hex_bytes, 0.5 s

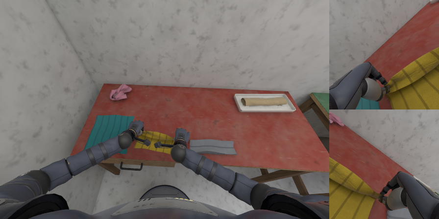R 79 725 314, 5 98 19, 21 -20 96, 0, tips 15 38 124, 17 51 125, 7 45 63, -10 43 56, -22 42 51. L -139 739 366, 4 98 19, -21 19 -96, 0, tips 15 -37 124, 17 -51 125, 6 -45 63, -10 -43 56, -22 -41 51. Base. Head 0 54. Camera 1607, 0 81 58, 100 0 0

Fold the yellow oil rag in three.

7F967A86455E7FB801FFF8008008008008008008008008008008008008008008007FB95B850A7B7EF801FEB800800800800800800800800800800800800800800800800800800800800
